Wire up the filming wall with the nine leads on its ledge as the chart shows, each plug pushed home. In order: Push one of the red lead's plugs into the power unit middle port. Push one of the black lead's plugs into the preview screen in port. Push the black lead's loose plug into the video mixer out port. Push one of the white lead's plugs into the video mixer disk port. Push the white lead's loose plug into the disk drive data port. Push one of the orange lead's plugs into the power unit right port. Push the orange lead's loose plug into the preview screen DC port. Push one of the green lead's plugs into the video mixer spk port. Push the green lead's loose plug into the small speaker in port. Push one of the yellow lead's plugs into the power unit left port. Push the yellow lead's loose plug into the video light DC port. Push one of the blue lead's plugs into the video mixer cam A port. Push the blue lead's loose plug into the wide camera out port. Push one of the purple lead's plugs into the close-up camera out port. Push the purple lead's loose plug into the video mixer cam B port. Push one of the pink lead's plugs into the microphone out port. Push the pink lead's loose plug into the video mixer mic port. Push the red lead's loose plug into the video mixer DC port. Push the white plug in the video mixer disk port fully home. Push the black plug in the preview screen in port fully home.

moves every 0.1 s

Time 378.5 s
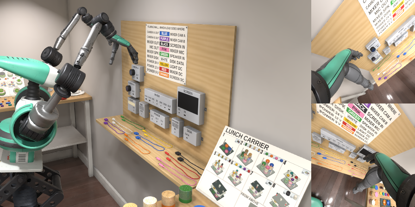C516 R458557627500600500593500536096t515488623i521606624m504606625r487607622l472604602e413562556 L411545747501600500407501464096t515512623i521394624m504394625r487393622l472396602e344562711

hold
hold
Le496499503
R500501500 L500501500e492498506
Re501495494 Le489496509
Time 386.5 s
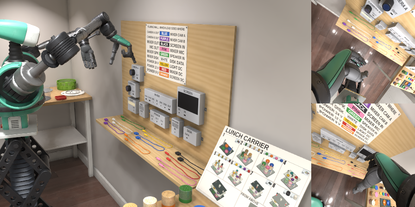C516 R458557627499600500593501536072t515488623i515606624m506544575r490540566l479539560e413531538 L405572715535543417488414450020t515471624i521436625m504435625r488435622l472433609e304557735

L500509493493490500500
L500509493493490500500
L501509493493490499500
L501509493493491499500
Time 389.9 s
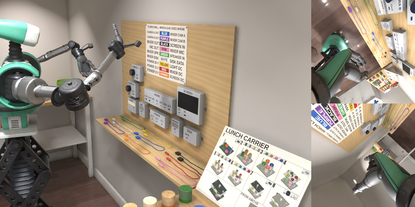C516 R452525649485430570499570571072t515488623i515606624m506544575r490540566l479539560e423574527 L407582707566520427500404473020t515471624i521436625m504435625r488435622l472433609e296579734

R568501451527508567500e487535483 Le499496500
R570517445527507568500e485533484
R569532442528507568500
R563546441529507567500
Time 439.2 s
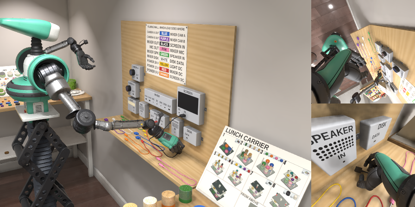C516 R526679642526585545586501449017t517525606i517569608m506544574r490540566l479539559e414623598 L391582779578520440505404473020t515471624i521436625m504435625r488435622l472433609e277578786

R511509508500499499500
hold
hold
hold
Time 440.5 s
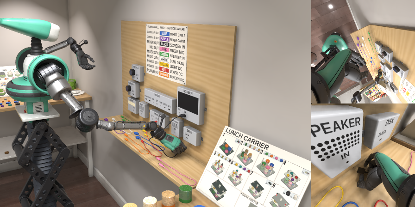C516 R528682643526585545586501449017t517525606i517569608m506544574r490540566l479539559e416623603 L391581779578520440504404473020t515471624i521436625m504435625r488435622l472433609e277578786

R503516497499500501500
R501512499
R500506500
hold
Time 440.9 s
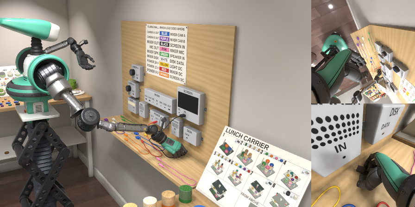C516 R529686643526586545586500449017t518525606i517569607m506544574r490540566l479539559e417623606 L391582779578520440505404473020t515471624i521436625m504435625r488435622l472433609e277578786

Rt499500501
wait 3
R500503500t500505500i501495500
R500504500
Ri501495500
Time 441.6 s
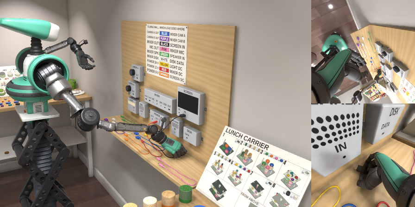C516 R528686643526586545586501449012t518528606i518566607m506544574r490540566l479539559e417623606 L391581779578520440504404473020t515471624i521436625m504435625r488435622l472433609e277578786

Ri500495500
hold
Rt499498500i499500500
Rt500508497i502491496m500500499r500500499l500500499
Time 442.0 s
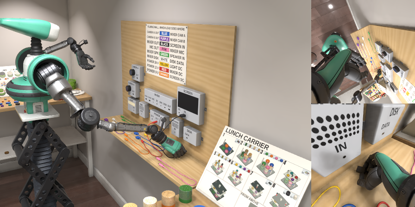C516 R529686643526586545586500449010t518529606i518563607m506544574r490540566l479539559e417623606 L391581779578520440504404473020t515471624i521436625m504435625r488435622l472433609e277578786

Rt501517492i503484491m500500497r500500497l500500497
Rt502523488i505479487
Rt501523488i504478487m500500497r500500497l501500497
R496500497t502523487i505478486m500500497r500500497
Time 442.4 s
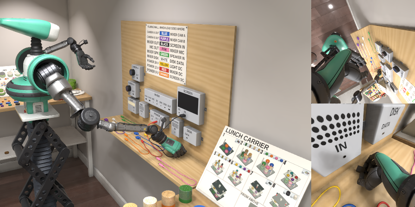C516 R529686643526586544586500449008t519530606i518562607m507544571r490540563l479539557e417623606 L391581779578520440504404473020t515471624i521436625m504435625r488435622l472433609e277578786

R491497494m500500497l501501498
R488492493t501523486m500500497r500500497l500500498
R486487492t500522487i504479486m500500497l500500498
R482483490t500518490i504482489m500500497r500501497l500500498e487495471
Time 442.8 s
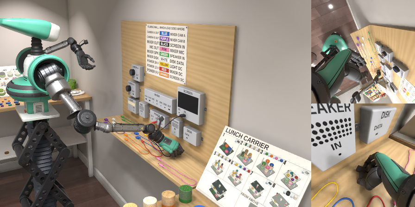C516 R524683640526586544586500449007t520531607i518562608m507544567r490540559l479540554e413624599 L392582779578520440505404473020t515471624i521436625m504435625r488435622l472433609e277578786

R480480489t500520489i504480488m500500497l500501498
R480480489t500522487i504478486
R483483490t500523486i505477485m500501498r499501499l500501499
R490490494r499501499l500501499
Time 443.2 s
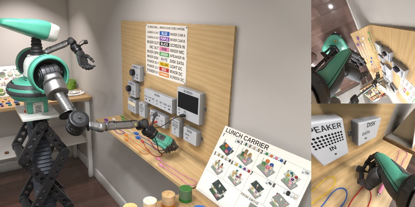C516 R516675635526586544586500449007t520531607i518562608m507544563r490541557l479541552e407621587 L391581779578520440504404473020t515471624i521436625m504435625r488435622l472433609e277578786

R497495498
R500499500t501521487i505479486r500501499
Rt500517490i504482489m500500499r500501498l500501499
Rt499513493i503486492m500501498
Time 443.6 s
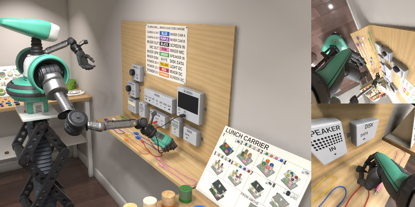C516 R515674634526586544586501449008t520531607i518562608m507545562r490543556l478542551e407620586 L391582779578520440505404473020t515471624i521436625m504435625r488435622l472433609e277578786

Rt499510494i503488493m500500499r500501499
R497493502500502500500
R492481508500505499500m500500501
R487469514500508499500
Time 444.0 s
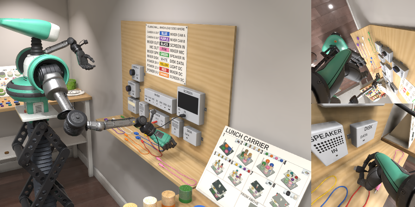C516 R514671636528586544584500446008t519531607i520562608m507545562r490543555l478542550e406620585 L392581779578520440505404473020t515471624i521436625m504435625r488435622l472433609e277578786

R484461517499510499500t500511494m500500501r500500501
R482456519499512499500t500514493i501485491l500499501e501501502
R481455519499512499500t501516491i502483489
R482455519499512499500t501519490i503481488
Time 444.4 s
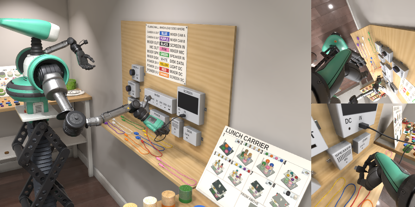C516 R507653642536586537575498433008t519531607i518562608m507545562r490543556l478542551e406621586 L391581779578520440504404473020t515471624i521436625m504435625r488435622l472433609e277578786

R482455519499512500500t502521488i505479486
R482456520499512500500t501523486i505477484
R484456521499512499500e520500522
R493464522499510499500t501523486
